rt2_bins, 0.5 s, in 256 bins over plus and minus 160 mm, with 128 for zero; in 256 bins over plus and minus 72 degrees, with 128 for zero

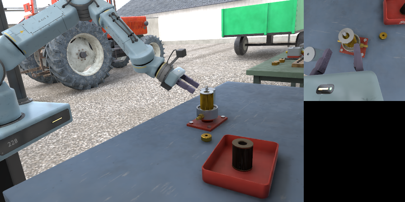R 658 267 123, 84 2 -55, 3 -100 0, 60. Base. Camera 850 -453 324, -41 86 -30, 91 40 -9

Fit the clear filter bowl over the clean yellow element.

0 107 201 114 128 126 142 0 128 128 128
